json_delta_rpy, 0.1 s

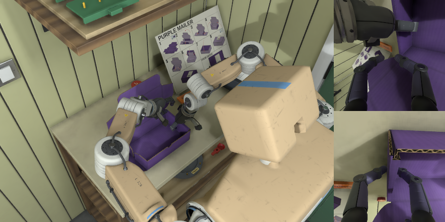R 479 -145 26, 34 4 -94, 0 100 4, 7, tips 0 -13 144, 0 11 145. L 513 -121 137, 15 -75 -65, 19 66 -72, 23, tips 0 21 146, 0 -19 146. Base. Camera -123 451 1053, 50 -45 -74, -67 -75 0

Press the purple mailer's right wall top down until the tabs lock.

{"right": {"grip": 0.00, "thumb": {"thumb_x": 0.0, "thumb_y": -0.9, "thumb_z": 0.1}}}
